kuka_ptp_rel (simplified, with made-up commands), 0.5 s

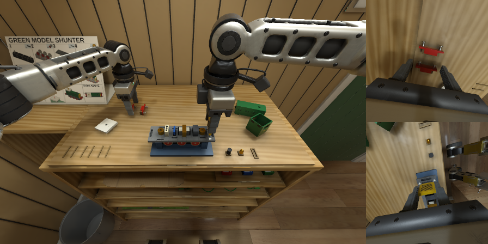R joints 101 30 -92 109 100 -91 -12, 389 -78 123, 0 0 -100, -100 -1 0, 39. L joints 85 29 -85 63 83 -91 -55, 569 208 40, 0 3 -100, -100 -1 0, 70. Torso joints 398. Base. Head 0 45. Camera 121 0 394, 71 0 -71, 0 -100 0

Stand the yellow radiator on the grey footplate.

R: PTP_REL {A1 -1.37, A2 0.13, A3 -0.84, A4 0.59, A5 -1.61, A6 1.13, A7 0.33}
R: GRIP(34.6)
L: PTP_REL {A1 -1.02, A2 -0.41, A3 -0.41, A4 -0.34, A5 -0.82, A6 0.84, A7 0.10}
